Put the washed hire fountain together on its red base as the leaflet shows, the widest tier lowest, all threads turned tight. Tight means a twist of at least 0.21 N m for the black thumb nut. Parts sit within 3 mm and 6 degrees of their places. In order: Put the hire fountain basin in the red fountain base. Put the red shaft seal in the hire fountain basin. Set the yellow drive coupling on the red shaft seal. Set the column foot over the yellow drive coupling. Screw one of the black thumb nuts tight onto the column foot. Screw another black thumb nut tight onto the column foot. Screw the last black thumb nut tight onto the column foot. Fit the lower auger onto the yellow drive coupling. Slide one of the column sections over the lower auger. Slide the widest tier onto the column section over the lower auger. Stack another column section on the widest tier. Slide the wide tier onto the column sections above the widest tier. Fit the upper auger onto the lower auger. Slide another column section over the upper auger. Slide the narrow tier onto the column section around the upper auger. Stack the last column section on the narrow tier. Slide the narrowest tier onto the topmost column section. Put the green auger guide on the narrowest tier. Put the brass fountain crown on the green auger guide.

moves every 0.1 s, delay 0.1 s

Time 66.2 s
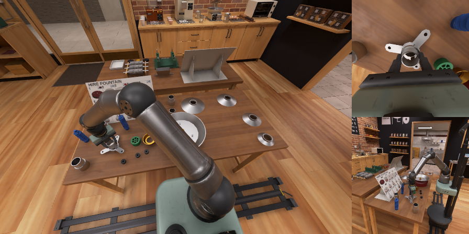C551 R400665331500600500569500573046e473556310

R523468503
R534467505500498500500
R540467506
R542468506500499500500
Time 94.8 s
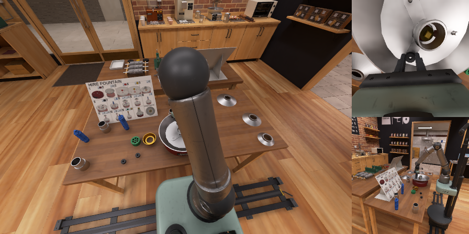C551 R505656364500600499424499435025e502532301

R500499500500502500500
hold
hold
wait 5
R500498500500500500511
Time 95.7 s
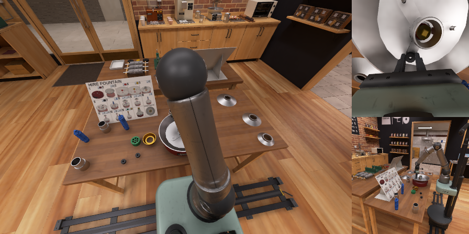C551 R505656364500600499421499438025e501533301

hold
hold
hold
R500501500500487500500
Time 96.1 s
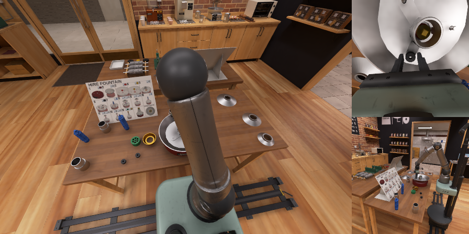C551 R505656364500600499421500439036e501533301

R500501500500464500500
R500500500500449500500
R500499500500444500500
R500500500500444501500
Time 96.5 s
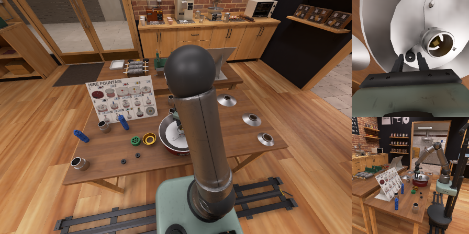C551 R505656364500600499466500406036e505532302

R500500500499444501500
R500500500500443500500
R500500500500443500500
R500500500500444501500
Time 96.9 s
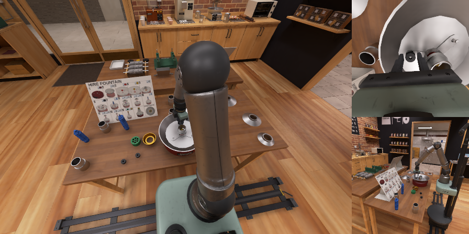C551 R505656364500600499550499413036e512531303

R500500500500444501500
R500500500500443500500
R500500500500443500500
R500500500500444501500
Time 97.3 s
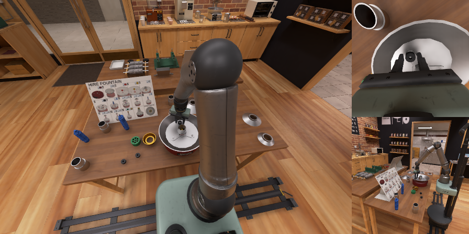C551 R505656364500600499598500481036e517530305

R500500500500444501500
R500500500500444500500
R500500500500444500500
R500500500500444500500
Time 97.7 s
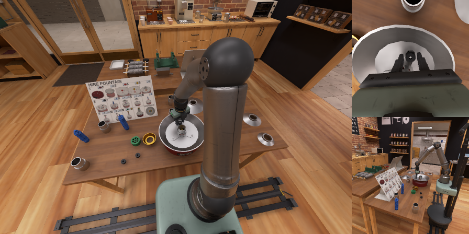C551 R505656364500600499579500561036e523530306

R500500500500444500500
R500500500500443500500
R500500500500443501500
R500500500499444501500
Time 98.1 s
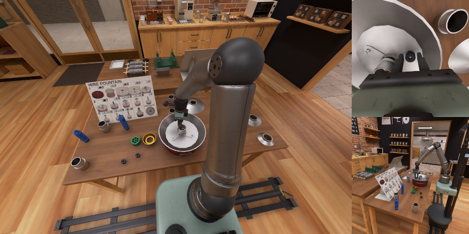C551 R505656364500600499505501600036e529531308

R500500500500444500500
R500500500500457500500
R500500499500479500500
R500500500500495501464
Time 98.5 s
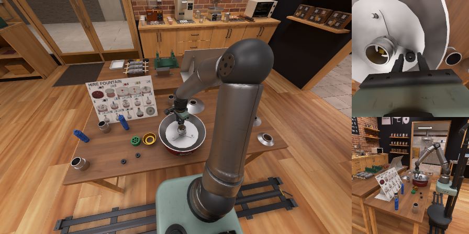C551 R505656364500600499439501579036e534532310

hold
hold
hold
R500500500500513500500
R500500500500536499500
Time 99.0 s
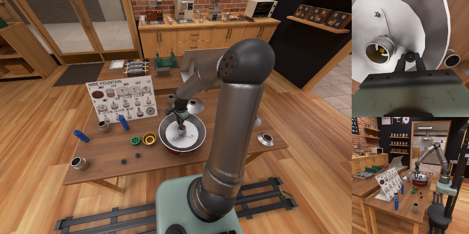C551 R505656364500600499438501579025e535532310

R500500500500551499500
R501500500500555499500
R501500500500556499500
R501500500500557499500
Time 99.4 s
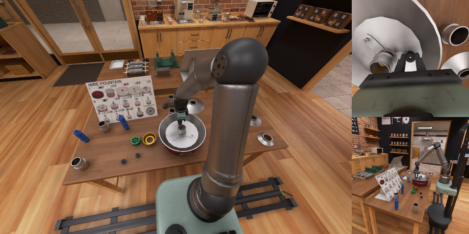C551 R505656364499600499500501600025e530531308

R501500500499557499500
R501500500499556499500
R500500499499556499500
R500500499499557499500
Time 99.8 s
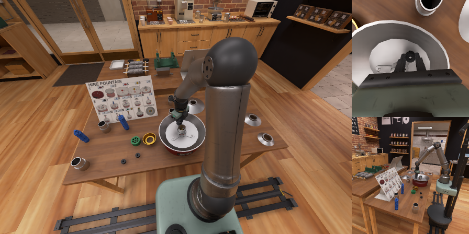C551 R505656364499600500576501565025e524530307

R500500499499557499500
R500500499499556499500
R500500499499556499500
R500500499499556499500
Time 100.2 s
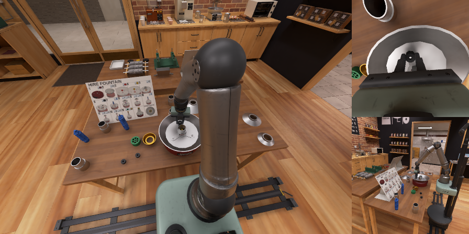C551 R505656364500600500599500485025e518530305

R500500499499556499500
R499500499499556499500
R499500499499557499500
R499500499499557499500
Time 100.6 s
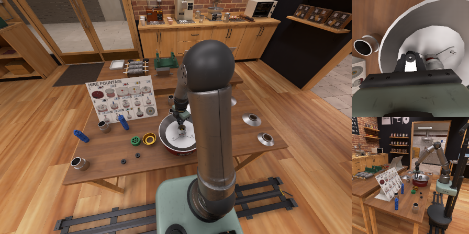C551 R505656364499600499554500416025e513531304

R499500500499556499500
R499499500499556499500
R499499500499556499500
R499499500499556499500
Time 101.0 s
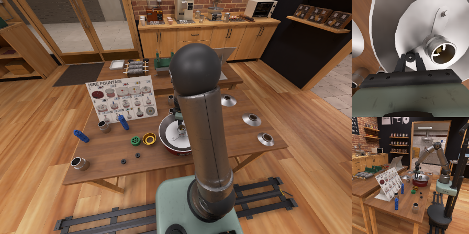C551 R505656364500600499471499404025e506531302

R499499500500544499500
R499499500500521500500
R499499501500505500500
hold
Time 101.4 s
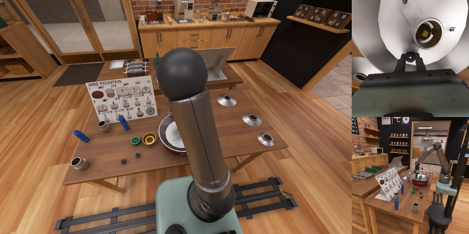C551 R505656364500600499421499438025e501533301

hold
R499499501500499500511
hold
R500500500
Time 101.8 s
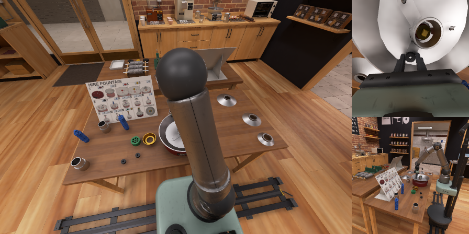C551 R505656364500600499421500438036e501533301

R501500499500500500500
R501500499500488500500
R500500500500465500500
R500501501500449500500
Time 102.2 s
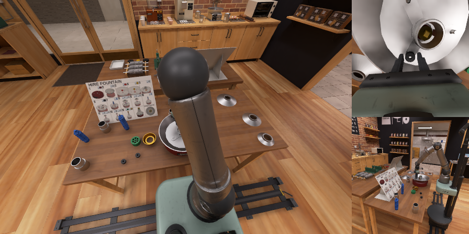C551 R505656364500600499431500428036e502532301

R500500500500445501500
R500499500500445501500
R500500500500444500500
R500500500500444500500
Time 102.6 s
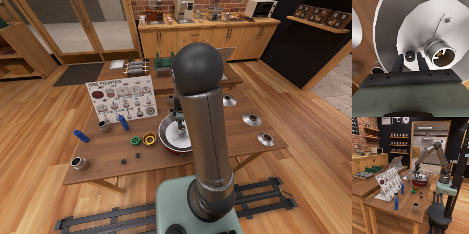C551 R505656364500600499507499400036e508531303

R500500500500444501500
R500500500499444501500
R500500500500444500500
R500500500500445500500
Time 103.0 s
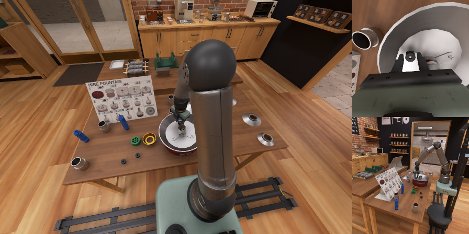C551 R505656364500600499580499440036e514530304

R500500500500445501500
R500500501500445501500
R500500500500444500500
R500500500500444500500
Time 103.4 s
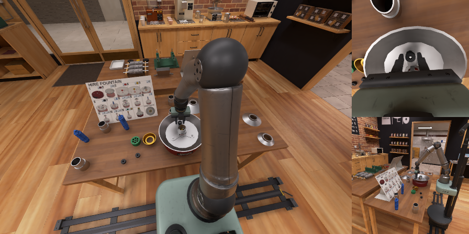C551 R505656364500600499598500519036e520530306

R500500500500444500500
R500500500500444501500
R500500500500445501500
R501500500500445500500
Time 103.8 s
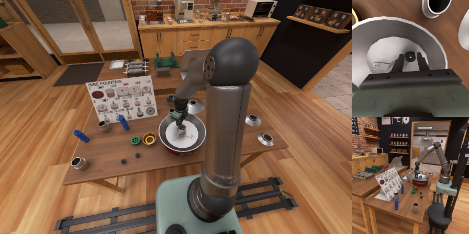C551 R505656364500600499550501586036e526530307

R500500499500444500500
R500500500500444500500
R500500500500445500500
R500500500500445501500
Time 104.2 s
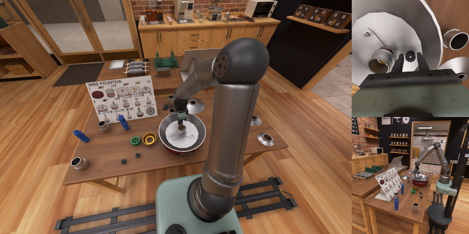C551 R505656364500600499469501595036e531531309

R500500500500444501500
R500500500500444501500
R500500500500445500500
R500500500500457500500
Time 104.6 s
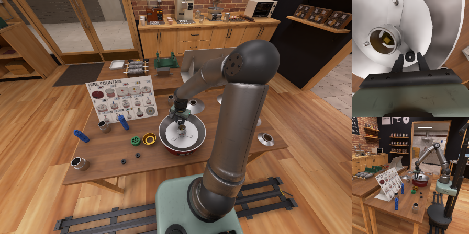C551 R505656364500600499408500539036e538532311

R500500500500479500500
R500500500500495500464
hold
hold
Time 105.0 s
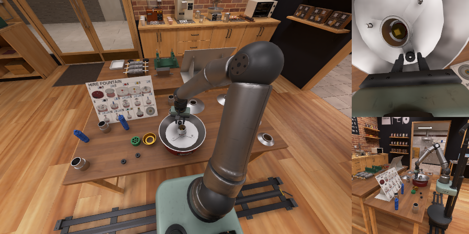C551 R505656364500600499401501511025e542533312

hold
R500500500500513500500
R500500500500536500500
R500500500500552500500
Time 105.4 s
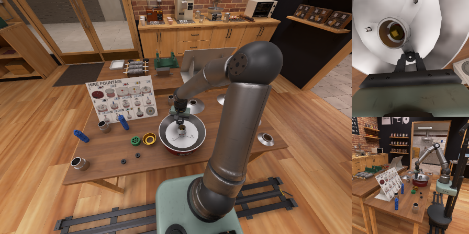C551 R505656364500600499404501526025e541533311

R500500500500557500500
R500500500500557499500
R500500500500557499500
R500500500500557499500
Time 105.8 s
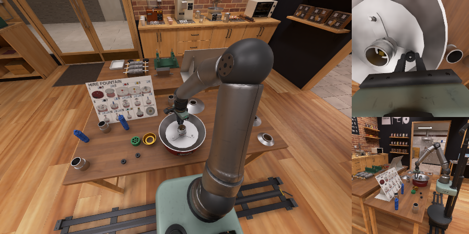C551 R505656364500600499457501590025e534532309

R500500500500557499500
R500500500500557499500
R500500500499556499500
R500500500499556499500
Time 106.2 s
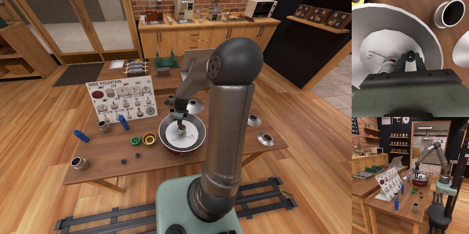C551 R505656364500600500541501591025e528530307

R500500500499557499500
R500500500500557499500
R500500500500557499500
R500500500500557499500
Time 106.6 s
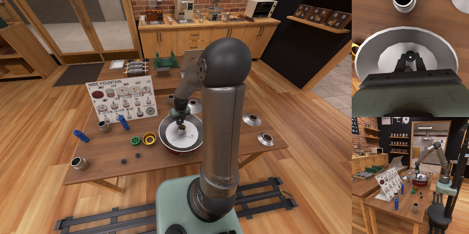C551 R505656364500600499596500529025e522530306

R500500500500557499500
R500500500500557499500
R500500500500557499500
R500500500500557499500
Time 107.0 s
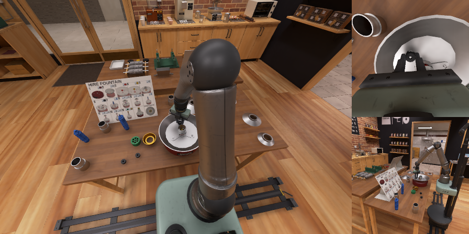C551 R505656364500600499584500446025e516530305

R500500500499557499500
R500500500499557499500
R500500500499557499500
R499500500500557499500
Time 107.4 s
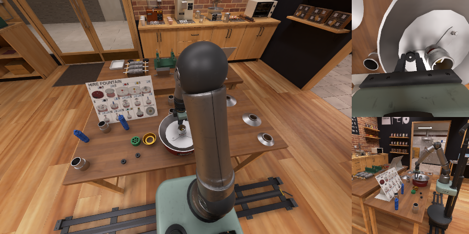C551 R505656364499600499513499401025e511531303

R499500500500557499500
R500499500499544499500
R500499500500522500500
hold
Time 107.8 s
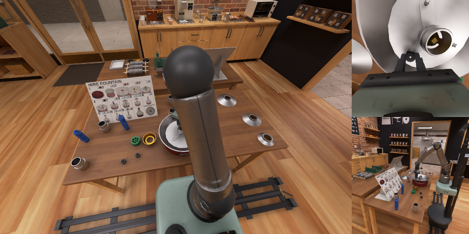C551 R505656364500600499447499415025e504532302

R500499500500502500500
hold
hold
R500499500500501500511
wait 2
